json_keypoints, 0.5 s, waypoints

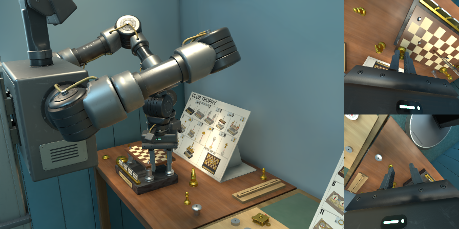R 350 -119 173, 0 0 -100, -84 54 0, 40. L 472 61 144, 0 0 -100, -25 97 0, 13. Base. Camera -112 -1057 674, 46 84 -30, 87 -49 -4
{"right": {"points": [349.6, -120.0, 292.6, 375.2, -135.8, 172.5, 324.5, -103.2, 172.6]}, "left": {"points": [472.0, 60.8, 263.8, 468.3, 76.8, 143.8, 476.5, 44.8, 143.8]}, "base": [0.0, 0.0, 0.000]}

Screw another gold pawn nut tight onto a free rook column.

{"right": {"points": [350.4, -119.8, 291.9, 375.6, -136.0, 171.9, 324.6, -103.8, 172.0]}, "left": {"points": [473.6, 59.8, 263.2, 460.9, 80.0, 143.2, 487.0, 39.7, 143.2]}, "base": [-0.6, 0.0, 0.000]}
